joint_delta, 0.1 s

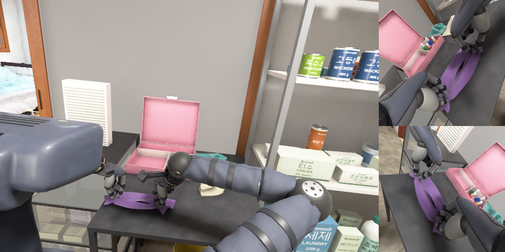R joints 130 61 -113 131 86 -64 51, 435 -178 53, -5 -2 -100, 93 37 -5, 0, tips 19 40 122, 25 51 124, 6 43 123, -10 43 56, -22 42 51. L joints 113 28 -97 111 84 -62 51, 477 -14 51, -4 3 -100, -79 62 5, 0, tips 16 -38 125, 25 -52 124, 7 -49 126, -10 -43 56, -22 -42 51. Torso joints 452. Base. Camera -154 -187 545, 94 -10 -33, -7 -99 9

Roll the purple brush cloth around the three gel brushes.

R498497502491503500493500t500522489i496489494m499490493r499500500l501500500 L499499501493502500493500t503469485i495512495m497517490r500500500l501501500
